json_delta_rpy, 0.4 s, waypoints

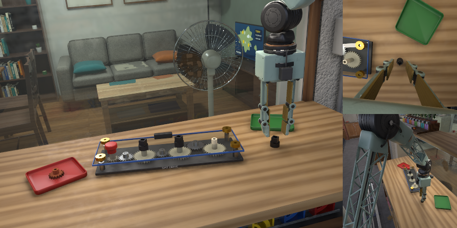R 588 286 67, 0 0 -100, -19 -98 0, 48. Base. Camera -226 816 495, 91 -22 -36, -26 -96 -7

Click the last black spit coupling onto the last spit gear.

{"arm": {"position": {"x": 0.9, "y": -0.5, "z": -38.5}}, "base": {"forward": 0.1, "left": -0.1, "turn_left": 0.0}}
